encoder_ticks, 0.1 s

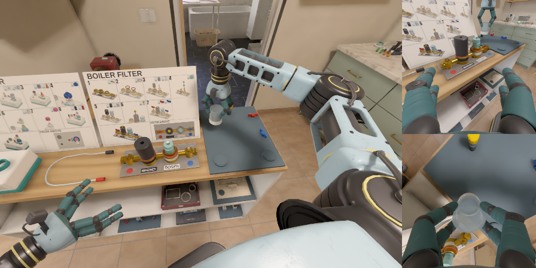R joints 84 54 -79 85 -94 96 -2, 531 -315 130, 0 0 -100, -85 -53 0, 36, tips 19 -26 130, 19 26 130, -19 27 131, -19 -27 130. L joints -28 17 15 135 83 -67 30, 380 146 99, 50 -81 -31, -85 -52 0, 112, tips 19 66 131, 19 -66 131, -19 -66 131, -19 66 131. Torso joints 698. Base. Head -27 49. Camera 122 -36 545, 59 -30 -75, -45 -89 0
3003,2664,1152,3014,974,3137,2028,36,19,-26,130,19,26,130,-19,27,131,-19,-27,130,1729,2238,2220,3584,2991,1288,2394,112,19,66,131,19,-66,131,-19,-66,131,-19,66,131,698,0,0,2048,1742,2603

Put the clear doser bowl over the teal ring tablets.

3006,2708,1162,3123,998,3157,1959,21,19,-14,127,19,7,124,-19,6,124,-19,-6,124,1730,2239,2220,3584,2990,1288,2394,112,19,66,131,19,-66,131,-19,-66,131,-19,66,131,698,0,0,2048,1742,2603
